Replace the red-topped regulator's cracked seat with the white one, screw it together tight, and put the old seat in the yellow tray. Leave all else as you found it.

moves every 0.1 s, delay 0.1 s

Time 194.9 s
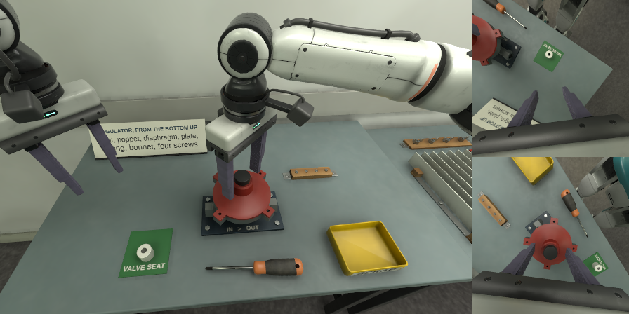C546 R504589318500600500435500424080e577528301 L434579314500600500429500430064e377516266 E500546

R500503500500500500460
R500501500
R500500500500500500460
R500500500500500500460
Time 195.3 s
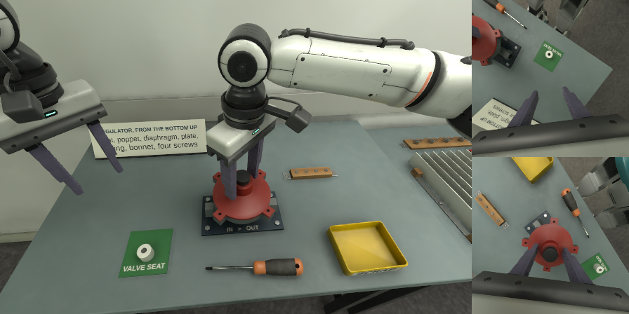C545 R504591318500600500435500424052e577529301 L434579314500600500429500430064e377516266 E500546

R500500500500500500490
R500500500500500500490
R500500500500500500490
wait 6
R500492500
R500482500
R500470500e499482498
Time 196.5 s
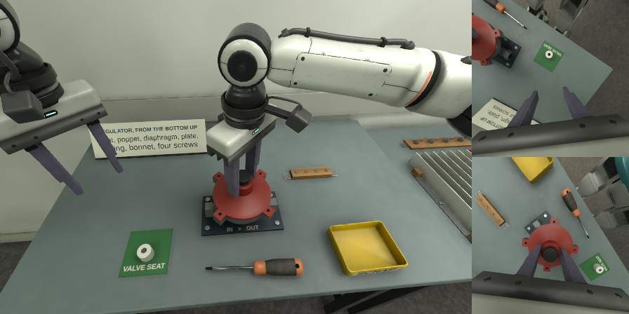C546 R504590318500600500435500424047e577529301 L434579314500600500429500430064e377516265 E500546

R500464500 L501500500
R503470500 L510500500
R509480500 L520500501
R523490501 L533500502
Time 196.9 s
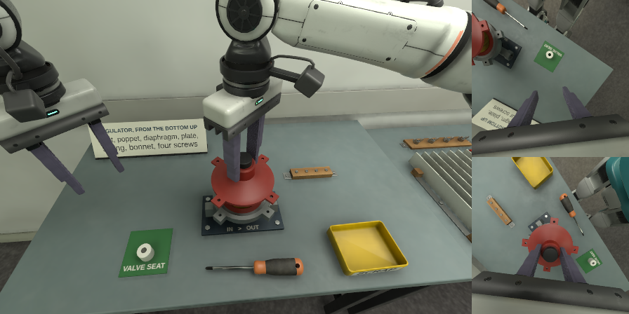C545 R505576318500600500435500424047e577521300 L436579314500600500429500430064e378516267 E500546

R536496500 L543500503
R546499499 L549500503e532487530
R552500499 L551500504500499500494
R554500500e546503478 L551499504
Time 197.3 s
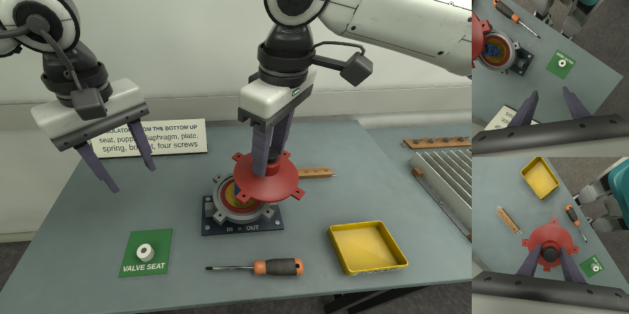C546 R519574318500600500435500424047e589522296 L453579315500600500429500430064e388512278 E500546

R554500500 L551500503
R553499500 L551500503
R553499499 L550500504
R552499499 L550500504e544495517
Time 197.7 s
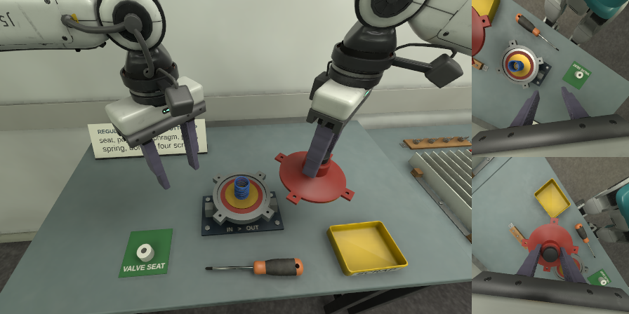C546 R543574318500600500435500424047e609524286 L476579316499600499429499429058e406508290 E500546

R549500500 L550501503e545495514
R538500500 L545503503
R525499500 L537506503
R512499500 L523508502
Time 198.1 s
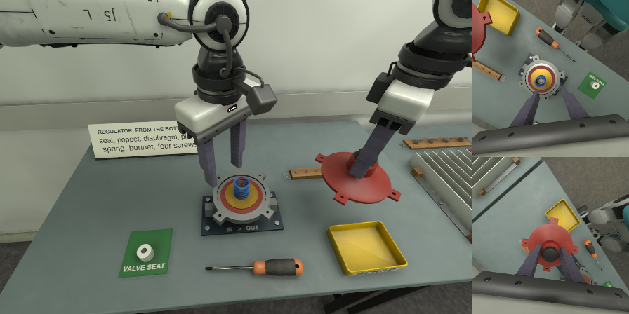C545 R563575318499600500435500424047e621527274 L497580318499600499429499429058e426507297 E500546

L511508501
L504506500
L501504500
hold
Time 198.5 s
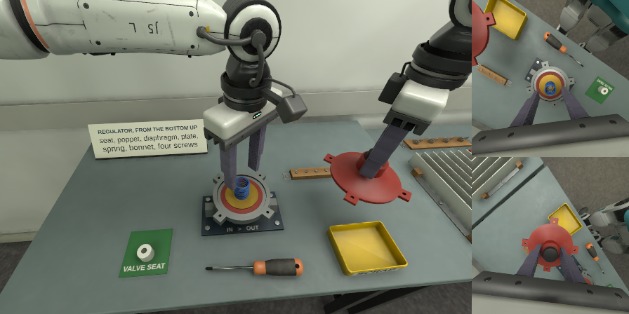C546 R567574318500600500435500424047e623527272 L504583318500600500429500429058e433509298 E500546

R500499500 L499501500
hold
hold
hold
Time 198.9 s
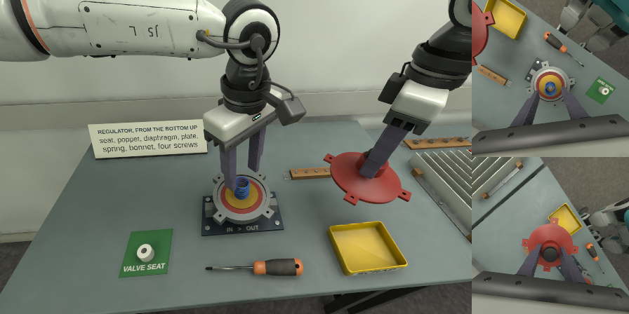C546 R567574318500600500435500424047e622527272 L504584318500600500429500429058e432509298 E500546

L500505500
L499511500
L499517500
L500520500501500500500
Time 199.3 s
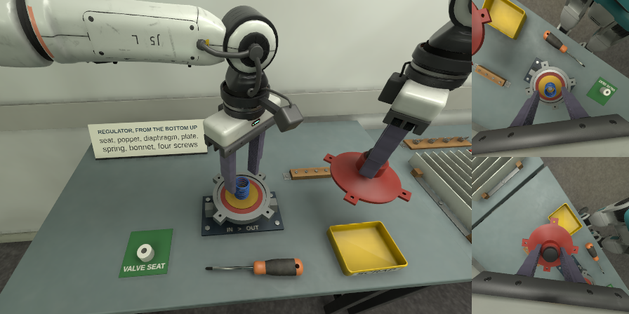C546 R567574318500600500435500424047e622527272 L504587318500600500429500429058e432511299 E500546

L500517500
L500511500500500500460
L500506500500500500460
L500503500500500500460
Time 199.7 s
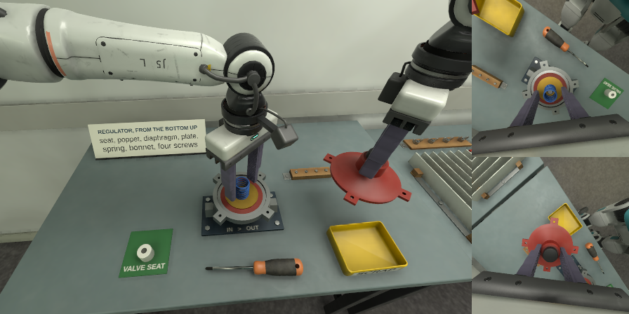C546 R567574318500600500435500424047e622527272 L504594318500600500429500429058e432514300 E500546

hold
hold
L500500500
L500500500500500500460
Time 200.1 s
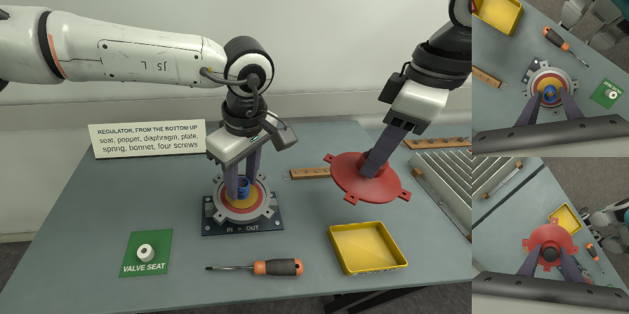C546 R567574318500600500435500424047e622527272 L504594318500600500429500429037e432514300 E500546

L500500500500500500490
L500500500500500500490
L500500500500500500490
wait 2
L500492500
L499484500
L496481502
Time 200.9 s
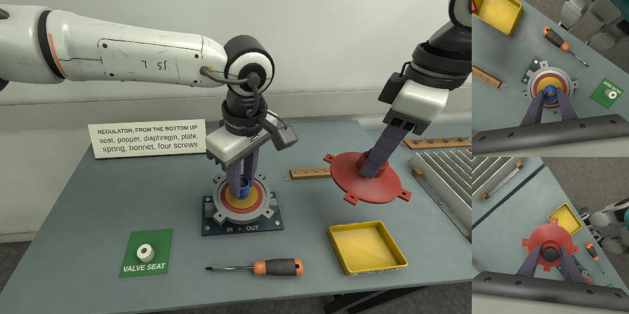C546 R567574318500600500435500424047e622527272 L504593318500600500429500429032e432514300 E500546

L491484505
L480490514
L469496521
L461500526e474502495
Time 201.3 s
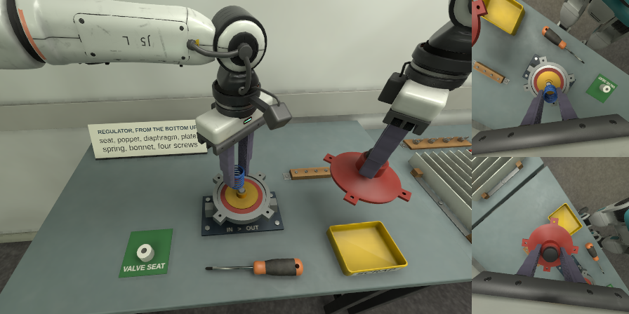C545 R567574318500600500435500424047e622527272 L499586321500600500429500429032e428511298 E500546

L457504529e474503494
L460514527
L465526523
L474538518
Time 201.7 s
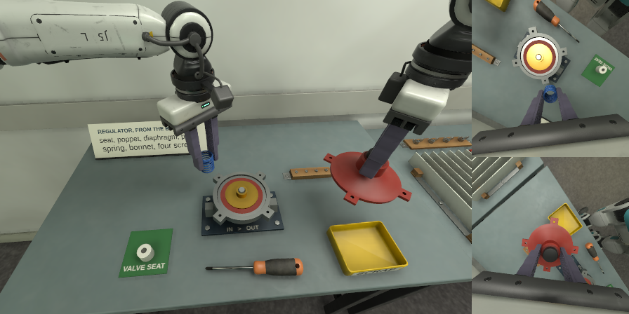C545 R567574318500600500435500424047e623527272 L482589333500600500429500429032e417514296 E500546

L483546512
L491545506
L495538503
L498527501
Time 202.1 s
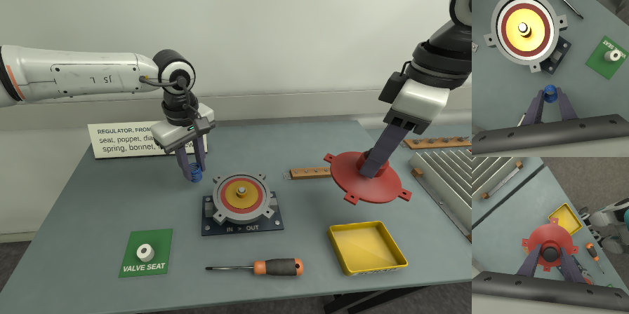C546 R567574318500600500435500424047e622527272 L474607339500600500429500429032e413524297 E500546

L500517500501500500525
L501508500
hold
hold
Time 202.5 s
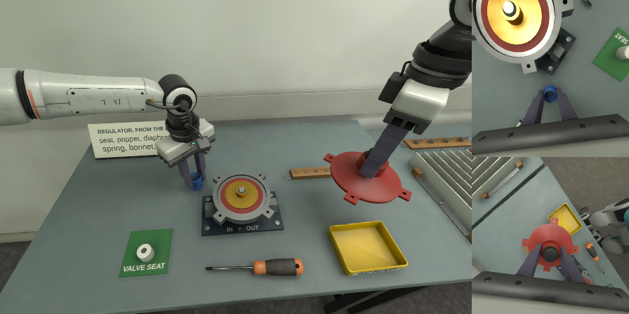C546 R567574318500600500435500424047e622527272 L473616339500600501429500429032e414528298 E500546

hold
hold
hold
hold
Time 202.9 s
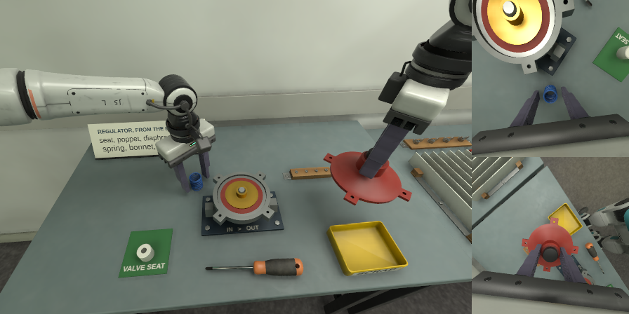C546 R567574318500600500435500424047e622527272 L473616339500600501429500429057e414528298 E500546

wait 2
L500491500
L500480500
L501468499
L504461497499500500491e501479497
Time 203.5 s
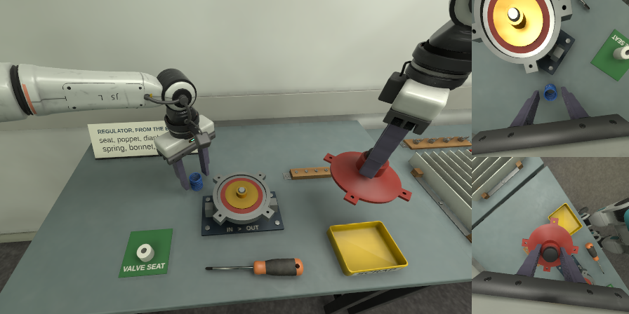C546 R567574318500600500435500424047e622527272 L473611339500600501429500429057e413526298 E500546

L511461493e506477498
L519465487
L528475480
L535484476
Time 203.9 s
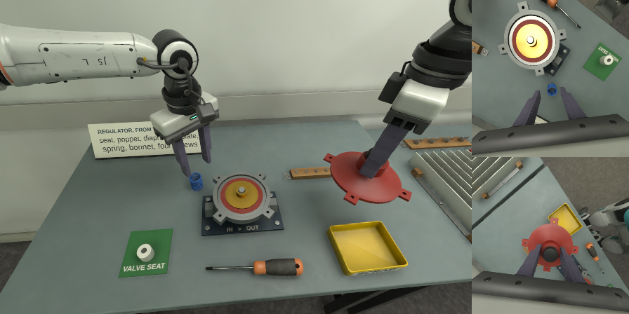C546 R567574318500600500435500424047e622527272 L478595336500600500429500429048e415517297 E500546

L539492474
L539498474
L535500477
L528500481
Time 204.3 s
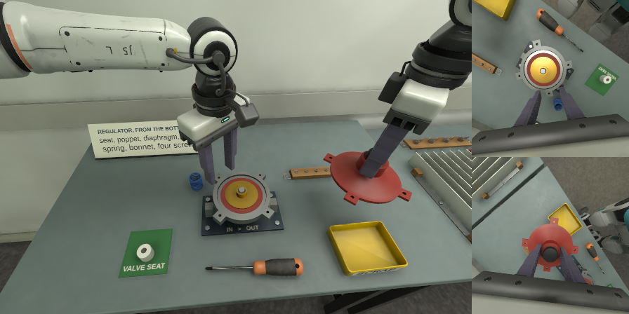C546 R567574318500600500435500424047e622527272 L494591325499600500429500429048e425514299 E500546

L519501486
L512501491
L507501496
L503502499
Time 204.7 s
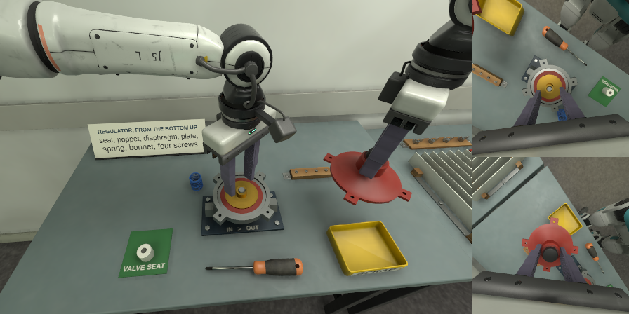C545 R567574318500600500435500424047e622527272 L503591319500600500429500429048e432513300 E500546

hold
hold
L500500499
hold
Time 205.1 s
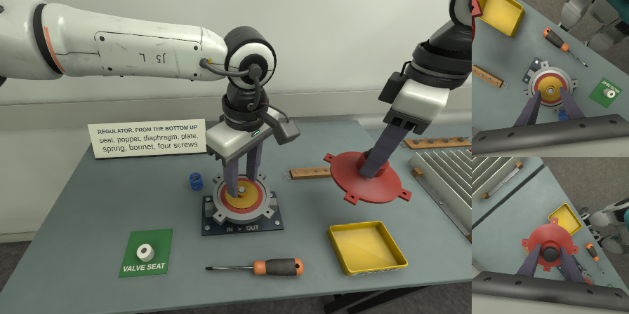C546 R567574318500600500435500424047e622527272 L504591318500600500429500429048e432514300 E500546

hold
hold
L500507500
L500514500
L500516499
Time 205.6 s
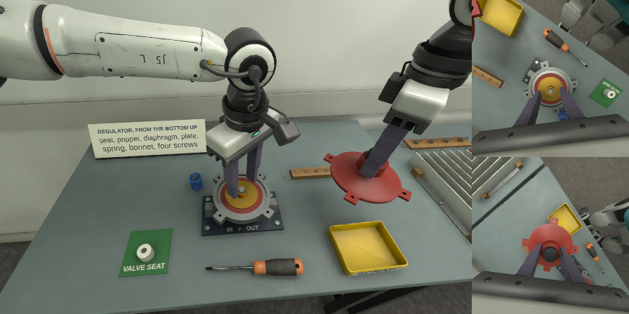C545 R567574318500600500435500424047e622527272 L504592318500600500429500429048e432514300 E500546

L500513500501501500460
L500508500501501500460
L500504500500500500460
hold
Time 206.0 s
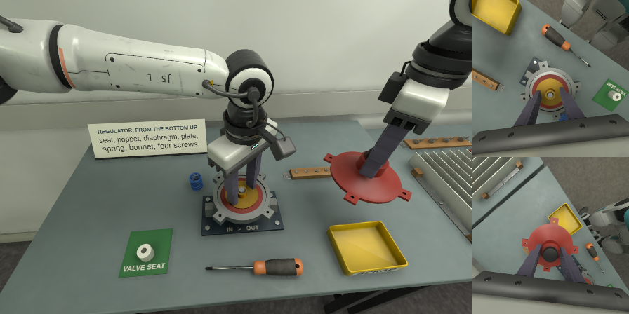C546 R567574318500600500435500424047e622527272 L504598318500600500429500430048e433517301 E500546

L500500500500500500460
L500500500500500500475
hold
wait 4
L500492500
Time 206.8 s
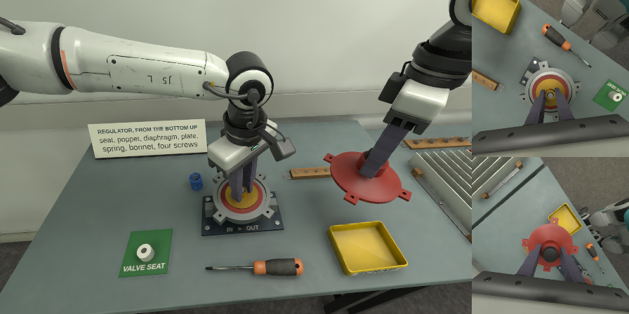C546 R567574318500600500435500424047e622527272 L504599318500600500429500430024e433517301 E500546

L500484500
L499480501e498487496
L496481503
L489487512
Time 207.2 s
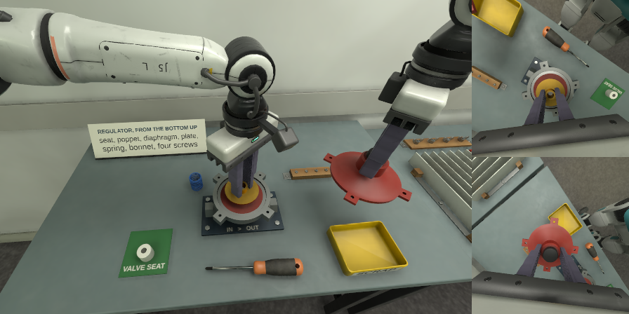C546 R567574318500600500435500424047e622527272 L504593318500600500429500430024e432514300 E500546

L481494521
L473498529
L469499534
L467500536
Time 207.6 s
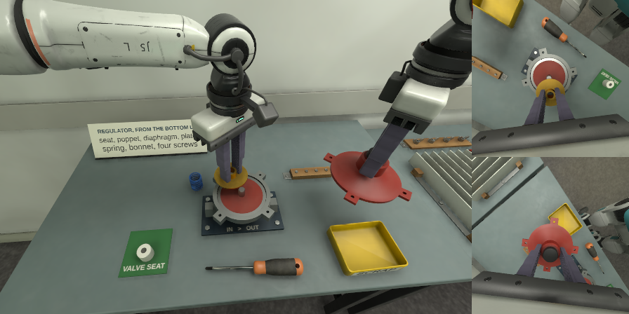C546 R567574318500600500435500424047e622527272 L497589327500600500429500430024e427513299 E500546

L466501537
L466503537
L467508536
L471519532
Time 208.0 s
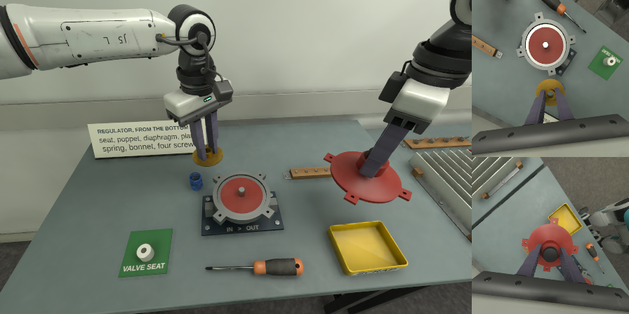C546 R567574318500600500435500424047e622527272 L482590343500600500429500430024e422517299 E500546

L477529526
L484539518
L491545511
L496542504e503519503
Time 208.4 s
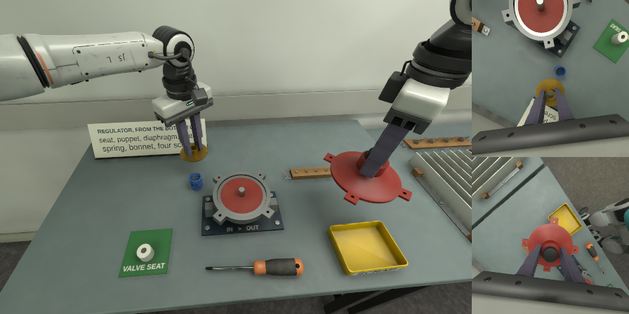C546 R567574318500600500435500424047e622527272 L471602355500600500429500430024e421525300 E500546

L499534501e502513501
L500523500
L500515500500500500525
L500507500
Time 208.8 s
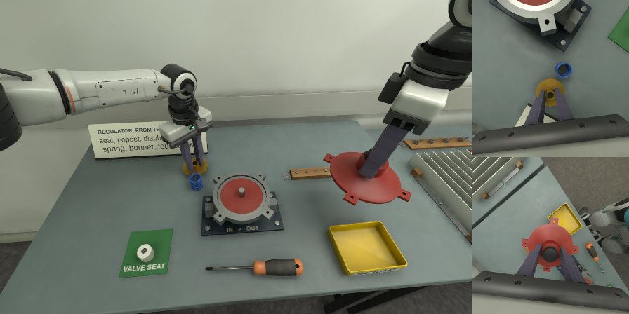C546 R567575318500600500435500424047e622527272 L470618356500600500429500430024e422533301 E500546

hold
hold
hold
hold
L500489500
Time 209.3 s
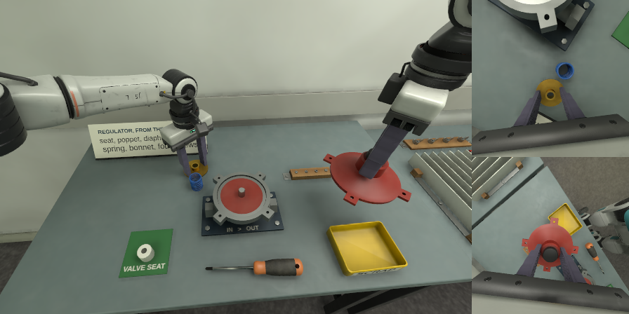C546 R567575318500600500435500424047e623527272 L470620356500600500429500430049e423534301 E500546

L501477499
L505465495
L510459489500500500489
L518459479
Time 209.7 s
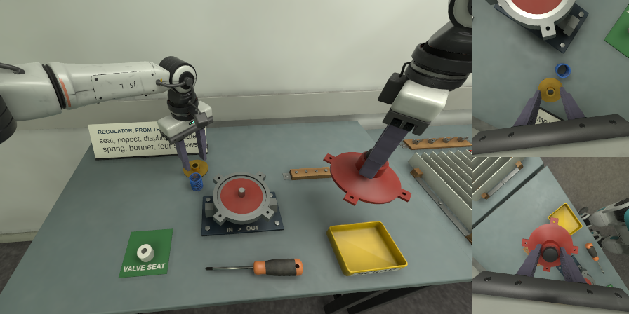C546 R567575318500600500435500424047e623527272 L472609354500600500429500430049e421526300 E500546

L525465471500500500500
L531474466
L534481463
L536487461e513484499
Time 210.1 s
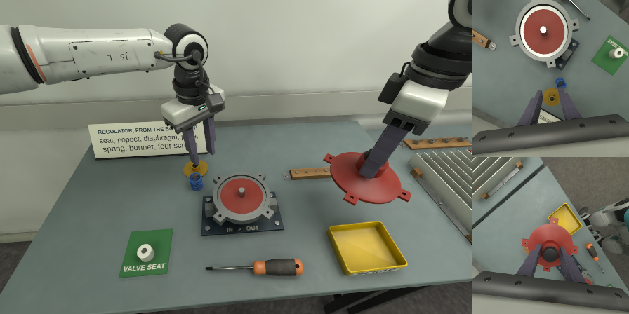C545 R567575318500600500435500424047e623527272 L482596344500600501429501430038e421520299 E500546

L536491461e516487500
L534495462
L529497467
L521499476
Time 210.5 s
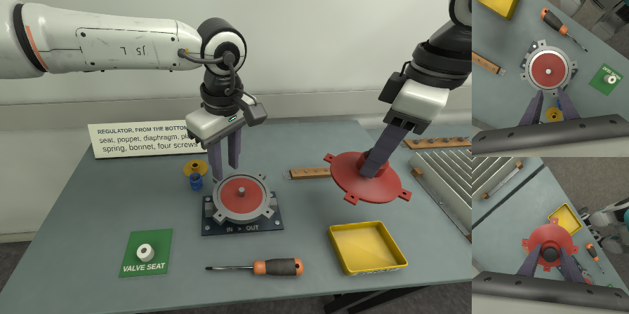C545 R567574318500600500435500424047e622527272 L497591327499600501429500430038e428514299 E500546

L514499485
L508500492
L504500496
hold
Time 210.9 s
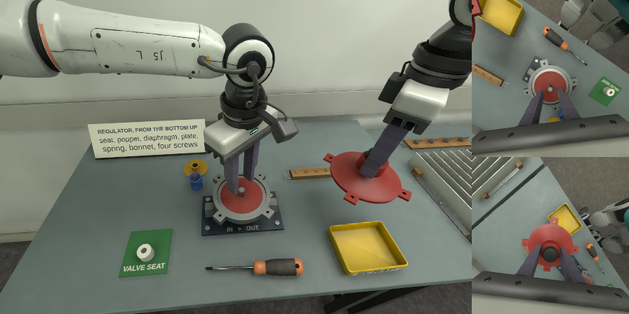C546 R567574318500600500435500424047e622527272 L504591319500600501429500430038e432513299 E500546

L500500499
hold
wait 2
L500508500
L500517500
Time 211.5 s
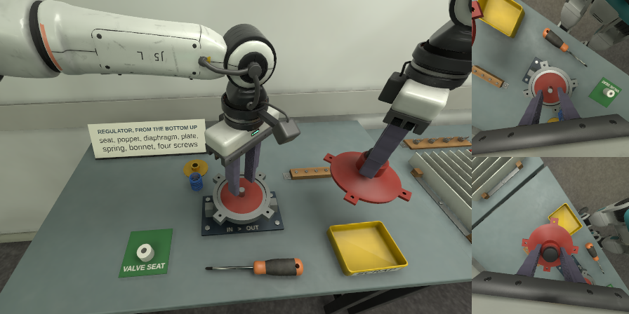C546 R567574318500600500435500424047e622527272 L504591318500600500429500430038e432513299 E500546

L500519499
L500516500500500500462
L500510500
hold
